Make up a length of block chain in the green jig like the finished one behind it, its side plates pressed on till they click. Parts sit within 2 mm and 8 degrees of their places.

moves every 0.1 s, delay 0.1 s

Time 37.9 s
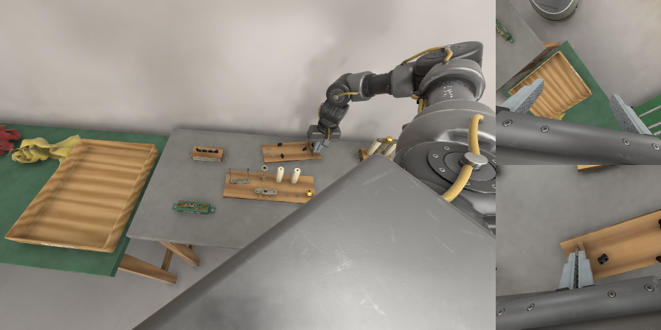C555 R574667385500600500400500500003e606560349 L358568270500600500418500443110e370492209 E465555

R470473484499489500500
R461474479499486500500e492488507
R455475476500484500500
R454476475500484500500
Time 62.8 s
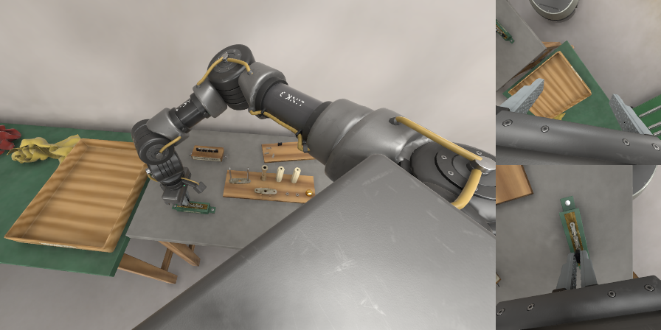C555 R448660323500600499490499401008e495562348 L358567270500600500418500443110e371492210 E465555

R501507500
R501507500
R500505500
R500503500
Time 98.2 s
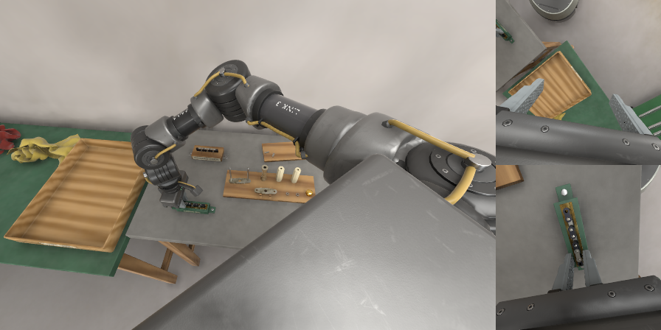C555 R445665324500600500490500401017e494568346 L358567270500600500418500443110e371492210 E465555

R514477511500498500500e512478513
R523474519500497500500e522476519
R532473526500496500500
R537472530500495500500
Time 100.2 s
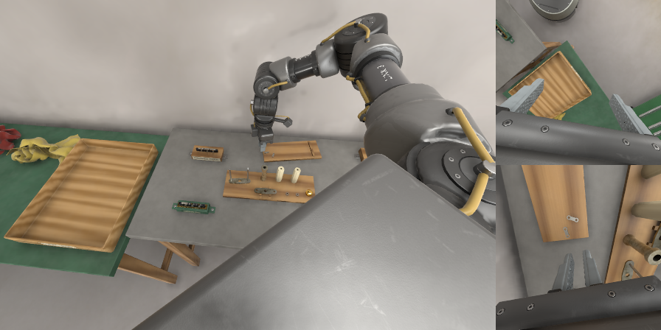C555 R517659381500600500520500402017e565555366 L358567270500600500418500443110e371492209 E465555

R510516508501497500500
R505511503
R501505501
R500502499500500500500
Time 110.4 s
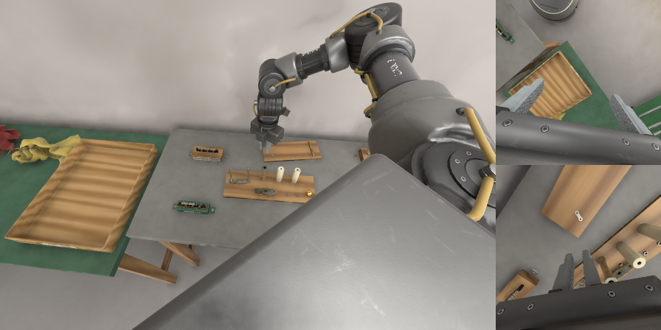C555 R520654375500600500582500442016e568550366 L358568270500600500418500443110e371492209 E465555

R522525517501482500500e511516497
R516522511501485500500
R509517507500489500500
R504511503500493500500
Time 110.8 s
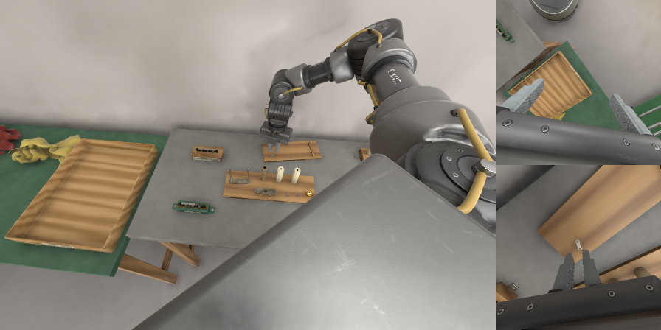C555 R528665382500600500593500463016e573556365 L358568270500600500418500443110e370492209 E465555

R501505501
hold
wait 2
R499505500
R499510500
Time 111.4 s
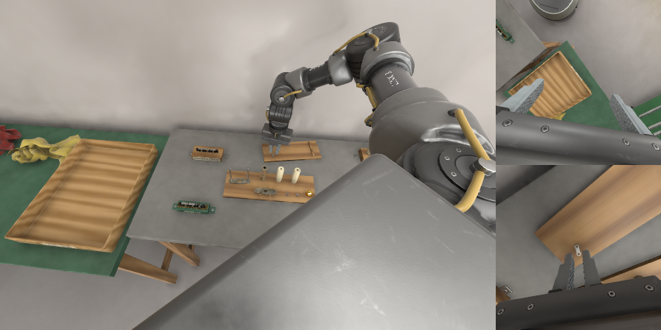C555 R529667382500600500594500467016e572558365 L358568270500600500418500443110e370492210 E465555

R500510500
R500507500
R500506500
R500506499
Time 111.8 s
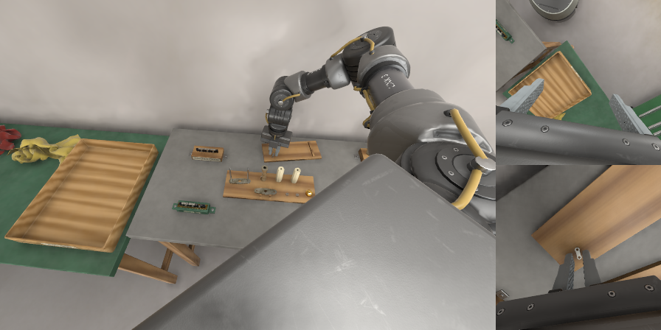C555 R529670382500600500594500467016e571560365 L358568270500600500418500443110e371492209 E465555

R500506499
R500505500
R500503500
R500502500
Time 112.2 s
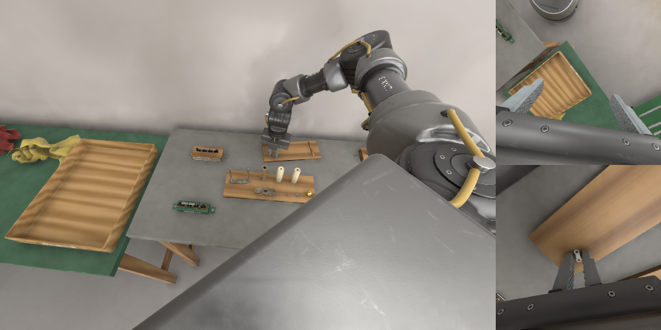C555 R529673382500600500594500467016e571562365 L358568270500600500418500443110e371492210 E465555

hold
R500501500500499500484
hold
R500501500500500500500
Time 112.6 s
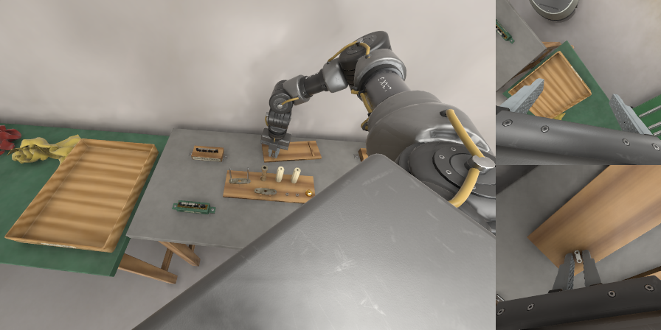C555 R528673383500600500594500467016e570562365 L358568270500600500418500443110e370492210 E465555

hold
hold
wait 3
R500495500
R500489500
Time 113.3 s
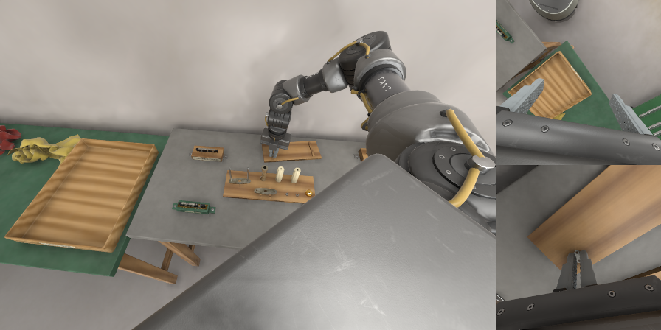C555 R528673383500600500594500467008e570562365 L358568270500600500418500443110e370492210 E465555

R498480499500503500500
R495474496500506500500
R489468489500510500500
R481465483500513500500
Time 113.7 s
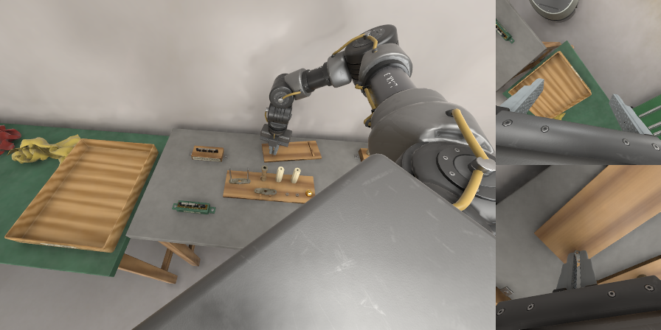C555 R527666382500600500593500463008e572558364 L358568270500600500418500443110e370492209 E465555

R472463476500516500500e488480504
R466463472499518500500
R464465469499519499500
R462467468499519499500
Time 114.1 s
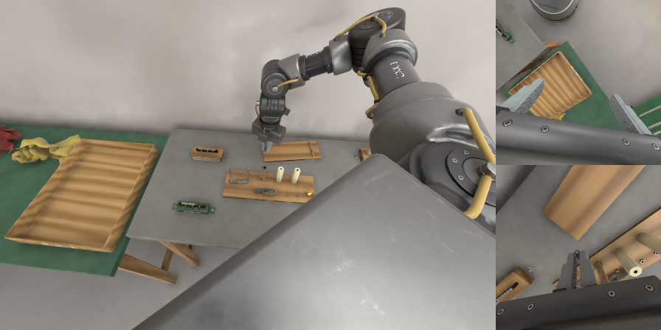C555 R517651373500600501583501444008e569551366 L358568270500600500418500443110e370492209 E465555

R460475466500519500500
R457484464500519500500e457492503
R456494462499519500500e451498501
R454498461499519500500e448501499
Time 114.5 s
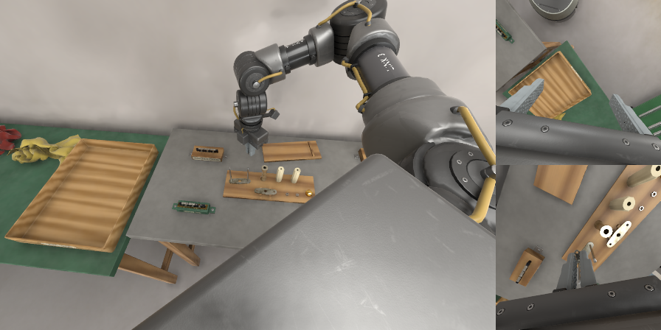C555 R501641359500600501565501424008e555546367 L358568270500600500418500443110e370492210 E465555

R455502461499519500500e448505496
R455504462500519500500e443501491
R456511463500519500500e444502489
R458518464500519501500e445510484
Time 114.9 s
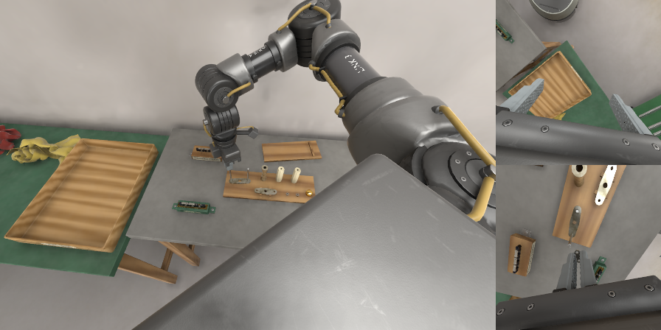C555 R483641344501600500543500410008e533547365 L358567270500600500418500443110e371492209 E465555

R461525466500519501500
R464528469500519501500
R469529474500519501500
R475527479500518500500
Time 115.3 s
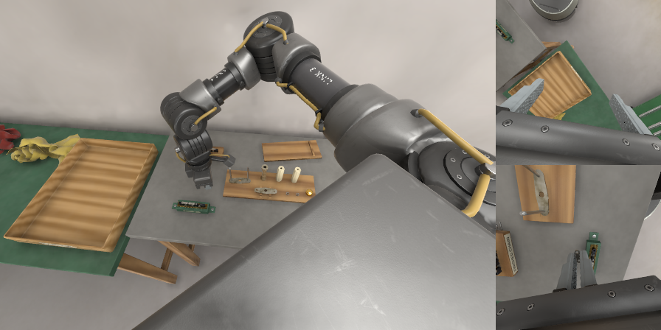C555 R466649330500600500517500402008e512553359 L358567270500600500418500443110e371492210 E465555

R482523485500516500500
R488520489500513501500
R494514495500509501500
R499508499500505500500
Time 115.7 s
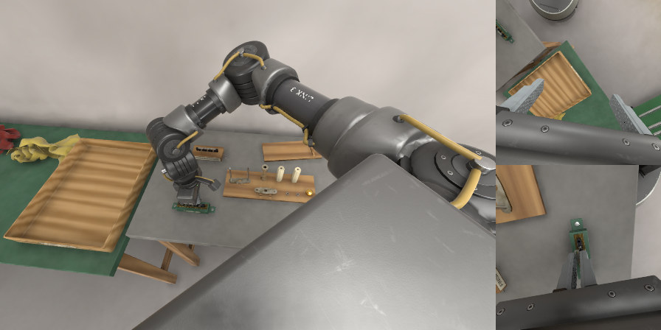C555 R458659323500600500494500400008e503563353 L358567270500600500418500443110e371492210 E465555

R500503500500502500500
hold
hold
hold
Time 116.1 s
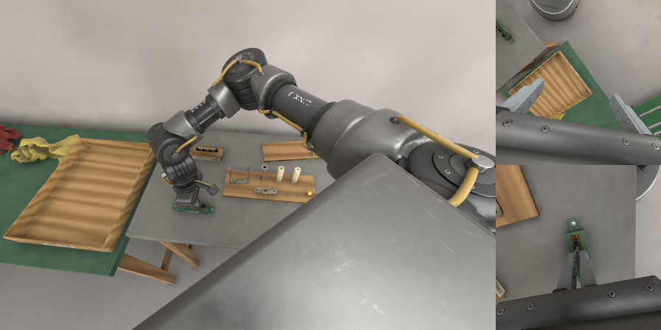C555 R457662322500600500490500401008e502565352 L358567270500600500418500443110e371492210 E465555

R501503500
R501506500
R501507501
R500505501
R500504500
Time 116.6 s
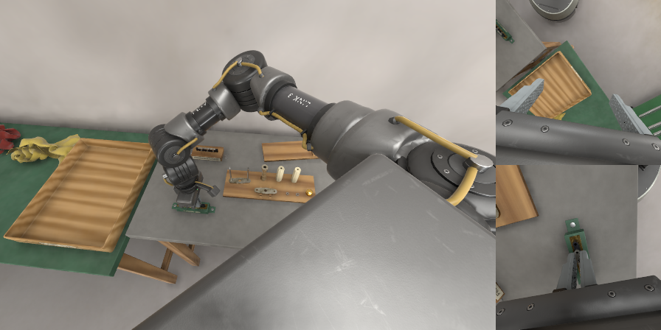C555 R457664322500600500490500401008e502566352 L358567270500600500418500443110e371492210 E465555

hold
R500502500
R500502500
R500504500
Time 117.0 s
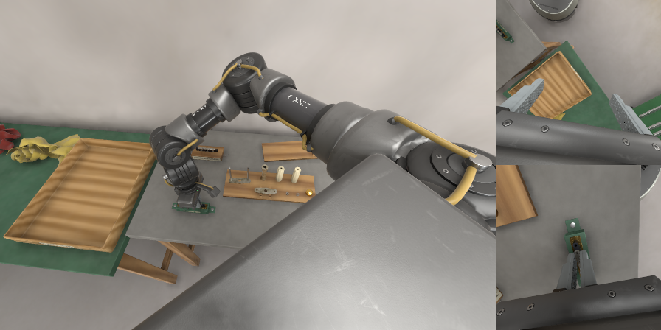C555 R457665322500600500490500401008e502567352 L358567270500600500418500443110e371492210 E465555

R500504500
R501506500
R501509500
R501510500
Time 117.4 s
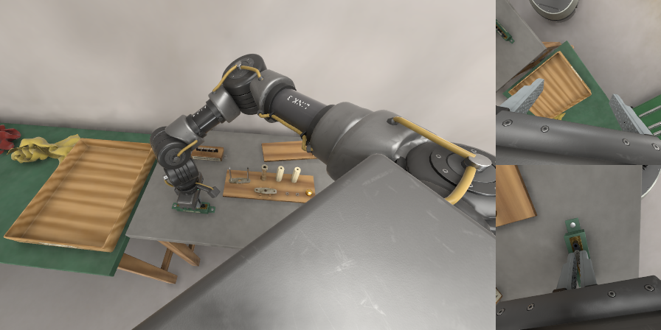C555 R457665323500600500490500401008e502568352 L358567271500600500418500443110e371492210 E465555

R501511500e499504498
R501512500
R501511500
R501508500
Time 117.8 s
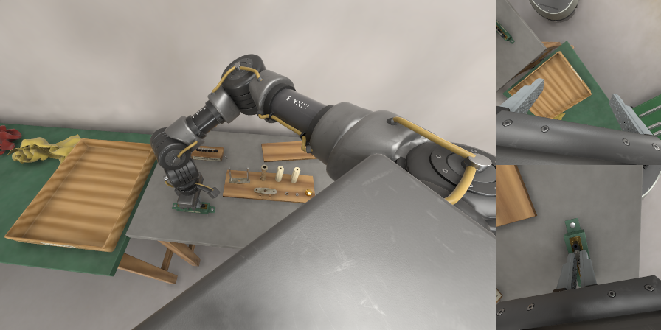C555 R457666323500600501490501401008e501568352 L358567271500600500418500443110e370492210 E465555

R501505500
R501503500
R501502500
hold
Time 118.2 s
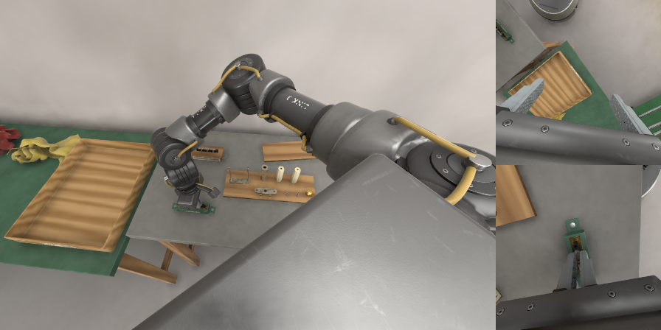C555 R457666322500600500490500401008e502568352 L358567270500600500418500443110e371492210 E465555

hold
hold
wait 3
R501502500500500500514
hold
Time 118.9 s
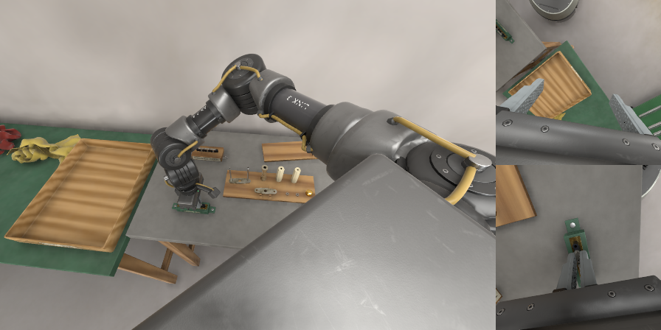C555 R457666322500600500490500401008e502568352 L358567271500600500418500443110e371492210 E465555

hold
R500501500
R500500500500500500509
R500496500
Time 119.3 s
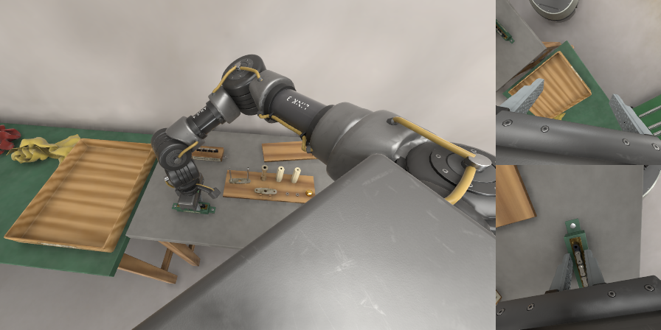C555 R457667322500600500490500401028e502568351 L358567270500600500418500443110e371492209 E465555

R500490500500500500539
R500480500
R500471500500500500540
R500465500500500500540
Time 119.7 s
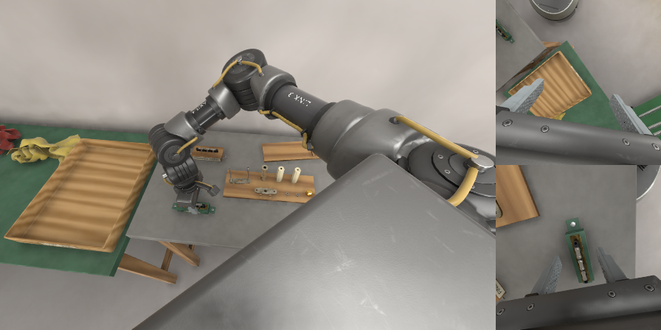C555 R457661322500600500490500401066e502566352 L358567270500600500418500443110e371492210 E465555

R500464500500500500537
R500469500e499472502
R500477500e496469500
R500487500e497479499
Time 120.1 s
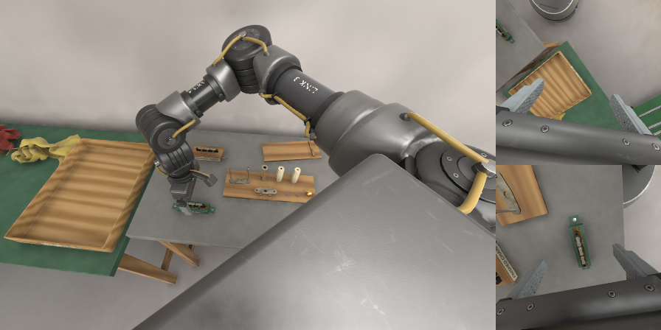C555 R457647322500600500490500401110e503555354 L358567270500600500418500443110e371492210 E465555

R500494500e499491500
Re500499500
hold
hold
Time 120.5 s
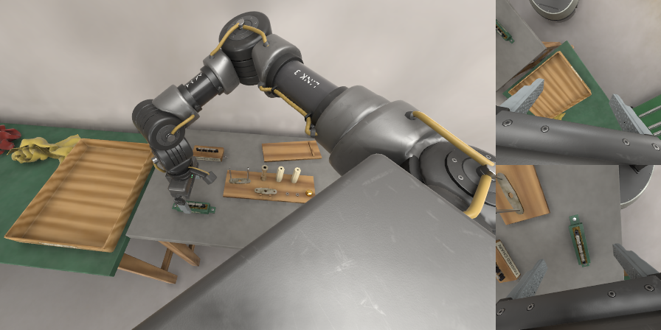C555 R457645322500600500490500401110e502550354 L358567270500600500418500443110e371492210 E465555

hold
hold
hold
hold
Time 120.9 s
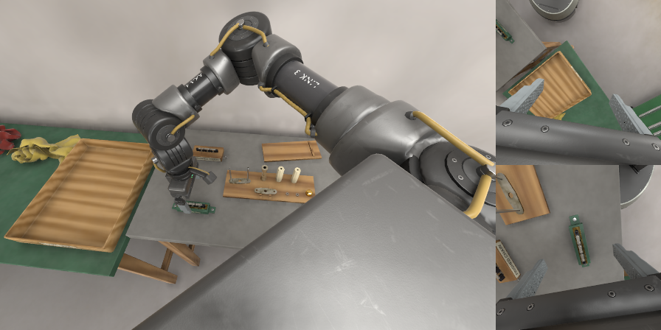C555 R457645322500600500490500401110e502550354 L358567270500600500418500443110e371492210 E465555

hold
hold
hold
hold
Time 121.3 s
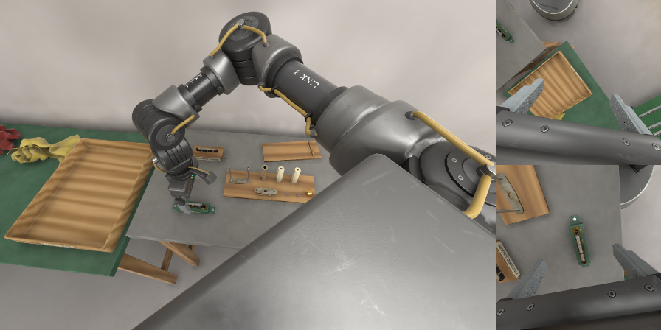C555 R457645322500600500490500401110e502550353 L358567270500600500418500443110e371492210 E465555

done
